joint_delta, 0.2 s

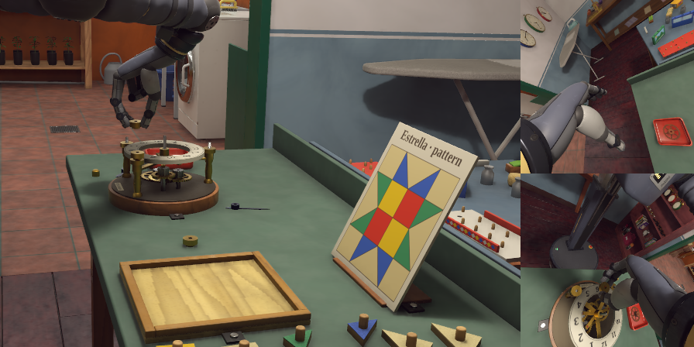R joints 88 67 -96 100 124 -89 -102, 407 -305 950, 1 0 -100, -66 75 0, 15, tips 15 32 124, 24 62 125, 6 61 125, -10 43 56, -22 42 51. L joints 84 6 -60 77 43 -99 56, 631 -25 1109, 0 0 -100, -100 0 0, 96, tips 15 12 123, 21 -106 124, 4 -106 125, -13 -107 122, -28 -104 102. Torso joints 694. Base. Camera -137 -1465 1230, 55 79 -28, 83 -56 5

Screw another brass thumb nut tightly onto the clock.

R502407496479466398356485t501516495i498492497m500494497r500500500l500500500 L499500500501500500500500 T501 B500500500
